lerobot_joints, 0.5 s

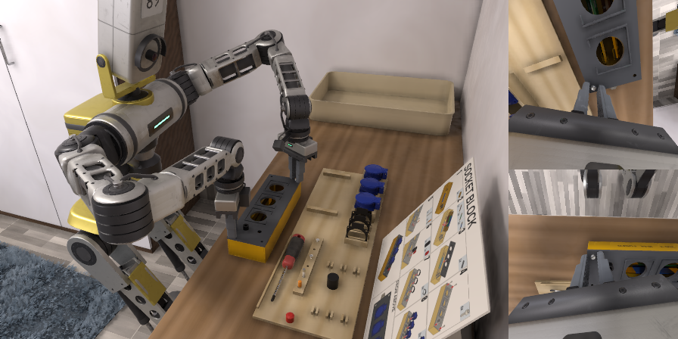R joints 101 41 -100 124 -85 83 -110, 341 -119 73, 0 0 -100, -22 98 0, 16. L joints 114 38 -119 107 -75 72 120, 424 157 72, 0 0 -100, -84 54 -1, 16. Torso joints 319. Base. Camera 675 -836 707, -31 80 -51, 94 34 -4
{"right_j1.pos": 100.7, "right_j2.pos": 40.6, "right_j3.pos": -99.7, "right_j4.pos": 124.5, "right_j5.pos": -84.8, "right_j6.pos": 83.0, "right_j7.pos": -109.9, "right_grip.pos": 15, "left_j1.pos": 114.3, "left_j2.pos": 38.1, "left_j3.pos": -119.2, "left_j4.pos": 107.5, "left_j5.pos": -75.3, "left_j6.pos": 71.6, "left_j7.pos": 119.6, "left_grip.pos": 14, "t1.pos": 319.3, "forward.pos": 0.0, "left.pos": 0.0, "turn_left.pos": 0.0}

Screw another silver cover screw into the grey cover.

{"right_j1.pos": 100.1, "right_j2.pos": 40.6, "right_j3.pos": -99.7, "right_j4.pos": 124.4, "right_j5.pos": -85.2, "right_j6.pos": 83.0, "right_j7.pos": -143.2, "right_grip.pos": 15, "left_j1.pos": 116.3, "left_j2.pos": 36.7, "left_j3.pos": -122.5, "left_j4.pos": 107.5, "left_j5.pos": -73.9, "left_j6.pos": 69.2, "left_j7.pos": 153.6, "left_grip.pos": 14, "t1.pos": 319.8, "forward.pos": -0.1, "left.pos": 0.0, "turn_left.pos": 0.0}
